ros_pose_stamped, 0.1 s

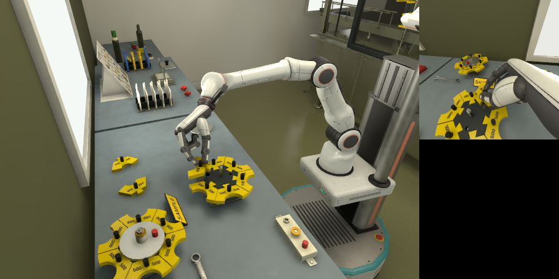R 759 157 131, -8 65 -75, 99 12 0, 0, tips 31 53 178, 31 83 175, 8 57 91, -14 53 83, -30 53 77. Camera 894 894 700, -19 -82 -55, -97 24 -3
pose: {position: {x: 0.7588, y: 0.1565, z: 0.1309}, orientation: {x: -0.621, y: -0.700, z: -0.234, w: 0.263}}
gripper: {position: 0.0000}
thumb: {thumb_x: 0.0314, thumb_y: 0.0534, thumb_z: 0.1777}
index: {index_x: 0.0310, index_y: 0.0826, index_z: 0.1754}
middle: {middle_x: 0.0076, middle_y: 0.0570, middle_z: 0.0907}
ring: {ring_x: -0.0141, ring_y: 0.0533, ring_z: 0.0830}
little: {little_x: -0.0304, little_y: 0.0533, little_z: 0.0773}

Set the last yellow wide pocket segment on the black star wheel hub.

pose: {position: {x: 0.7604, y: 0.1487, z: 0.1188}, orientation: {x: -0.626, y: -0.697, z: -0.233, w: 0.260}}
thumb: {thumb_x: 0.0334, thumb_y: 0.0729, thumb_z: 0.1711}
index: {index_x: 0.0298, index_y: 0.0696, index_z: 0.1704}
ring: {ring_x: -0.0136, ring_y: 0.0534, ring_z: 0.0836}
little: {little_x: -0.0297, little_y: 0.0530, little_z: 0.0775}
